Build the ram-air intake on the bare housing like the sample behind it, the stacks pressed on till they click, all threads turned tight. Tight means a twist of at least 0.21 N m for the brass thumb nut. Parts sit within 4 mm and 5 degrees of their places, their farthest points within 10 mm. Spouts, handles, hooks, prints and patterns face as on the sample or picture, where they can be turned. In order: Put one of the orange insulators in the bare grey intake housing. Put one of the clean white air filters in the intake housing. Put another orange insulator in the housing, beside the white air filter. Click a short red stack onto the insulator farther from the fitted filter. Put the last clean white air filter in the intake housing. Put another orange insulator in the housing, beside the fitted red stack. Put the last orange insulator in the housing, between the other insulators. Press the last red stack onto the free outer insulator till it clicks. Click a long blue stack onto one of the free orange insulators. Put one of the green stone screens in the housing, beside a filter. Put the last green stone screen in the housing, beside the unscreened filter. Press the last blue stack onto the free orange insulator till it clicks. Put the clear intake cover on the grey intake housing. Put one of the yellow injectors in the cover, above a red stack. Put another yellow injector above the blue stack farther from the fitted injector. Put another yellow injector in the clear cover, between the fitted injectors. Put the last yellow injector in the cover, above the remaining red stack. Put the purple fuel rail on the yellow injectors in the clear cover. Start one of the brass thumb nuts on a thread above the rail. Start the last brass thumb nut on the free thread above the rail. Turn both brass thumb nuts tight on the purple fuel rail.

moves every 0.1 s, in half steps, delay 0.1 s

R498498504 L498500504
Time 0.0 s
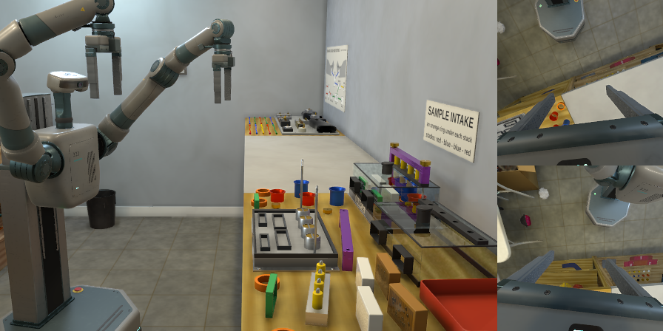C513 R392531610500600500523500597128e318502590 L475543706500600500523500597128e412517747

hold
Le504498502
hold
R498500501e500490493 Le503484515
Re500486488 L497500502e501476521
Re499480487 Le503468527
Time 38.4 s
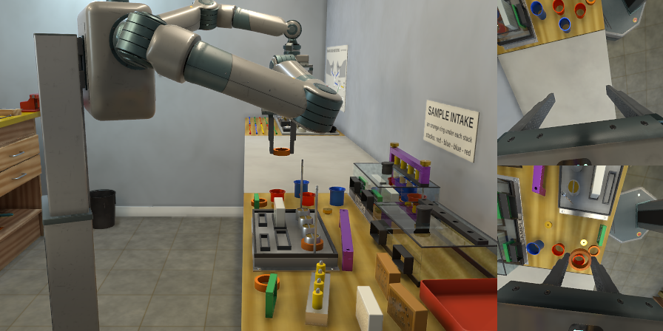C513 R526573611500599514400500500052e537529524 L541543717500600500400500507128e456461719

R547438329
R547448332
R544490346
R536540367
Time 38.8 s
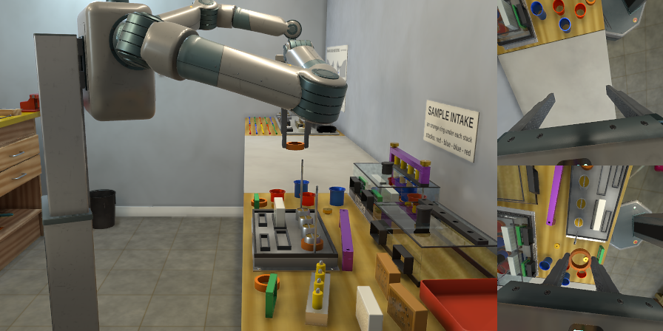C513 R534564585500599514400500500052e534520496 L542543717500600500400500507128e456461719

R523598409
R513638449
R504662481
R500664493
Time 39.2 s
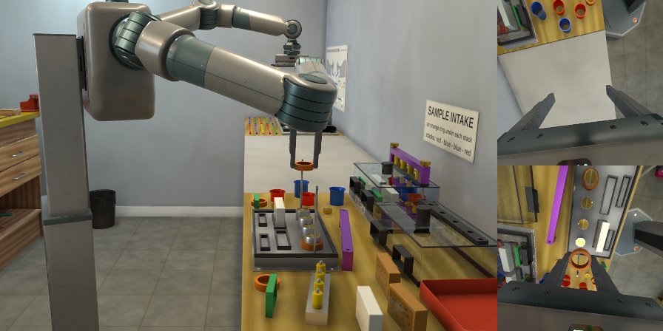C513 R538580571499599514400499500052e525522479 L541543717500600500400500507128e456461719

R497636499
R496600498
R497556499
R497528499
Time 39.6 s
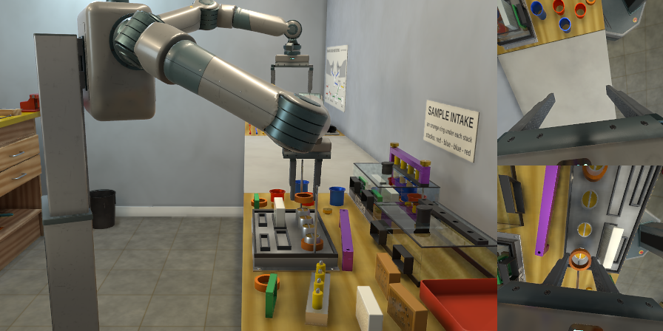C513 R538601570499599513400499500052e520532478 L542543717500600500400500507128e457461719

hold
hold
hold
hold
L497498499
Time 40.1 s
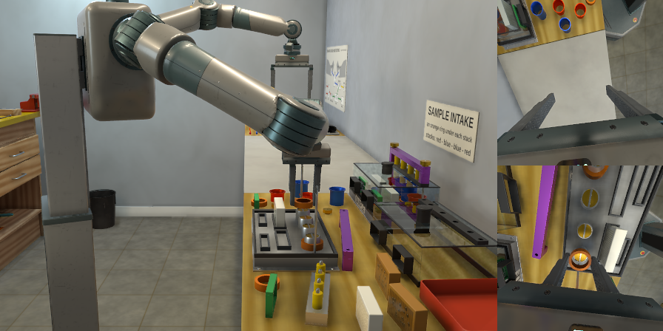C513 R538603570500599514400500500052e520534478 L542543717500600500400500507128e457461719

hold
R495496503
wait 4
R497506499
R499514498
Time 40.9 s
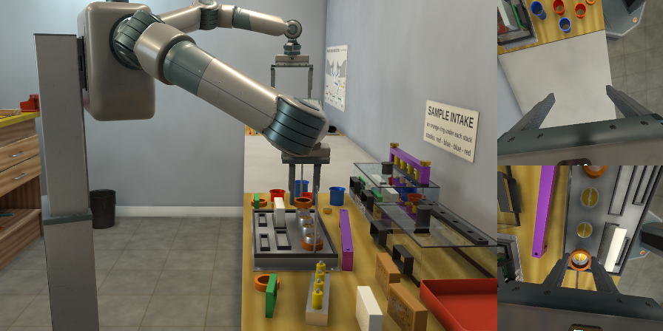C513 R538603571500599514400500500052e520534478 L542543717500600500400500507128e457461719

R499522498
R500526500
R498532501
R497536499
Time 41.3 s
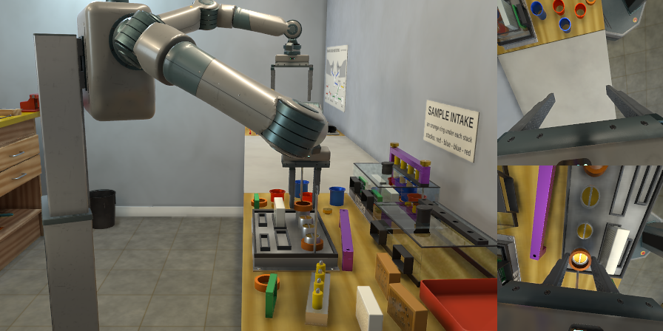C513 R538606571500599514400500500052e519535478 L542543717500600500400500507128e457461719

R497536499
R497534499499500498500
R499522498
R497512499
